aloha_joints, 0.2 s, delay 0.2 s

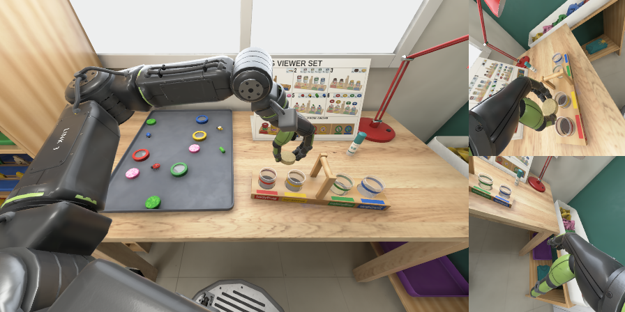R joints -36 58 99 132 94 -115 16, 195 -467 918, 0 0 -100, 99 -14 0, 96, tips 15 -12 123, 21 106 124, 4 106 125, -13 107 122, -28 104 102. L joints 101 34 -82 111 89 -66 27, 426 3 892, -1 0 -100, -57 82 0, 33, tips 15 -22 124, 24 -69 126, 6 -70 125, -10 -41 56, -22 -40 51. Torso joints 220. Base. Head 20 45. Camera 96 26 1191, 67 24 -71, 34 -94 0
[1.765, 0.589, -1.432, 1.945, 1.547, -1.148, 0.464, 0.34, 0.015, -0.022, 0.124, 0.024, -0.069, 0.126, 0.006, -0.070, 0.125, -0.010, -0.041, 0.056, -0.022, -0.040, 0.051, -0.629, 1.016, 1.733, 2.301, 1.645, -2.000, 0.274, 1.00, 0.015, -0.012, 0.123, 0.021, 0.106, 0.124, 0.004, 0.106, 0.125, -0.013, 0.107, 0.122, -0.028, 0.104, 0.102, 0.220, 0.000, 0.000, 0.000, 0.348, 0.783]

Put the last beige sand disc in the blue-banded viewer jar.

[1.800, 0.195, -1.474, 1.591, 1.459, -1.141, 0.587, 0.19, 0.016, -0.033, 0.122, 0.023, -0.063, 0.124, 0.006, -0.064, 0.124, -0.011, -0.043, 0.056, -0.021, -0.041, 0.051, -0.629, 1.018, 1.735, 2.301, 1.648, -2.002, 0.278, 1.00, 0.015, -0.012, 0.123, 0.021, 0.106, 0.124, 0.004, 0.106, 0.125, -0.013, 0.107, 0.122, -0.028, 0.104, 0.102, 0.219, 0.000, 0.000, 0.000, 0.347, 0.784]
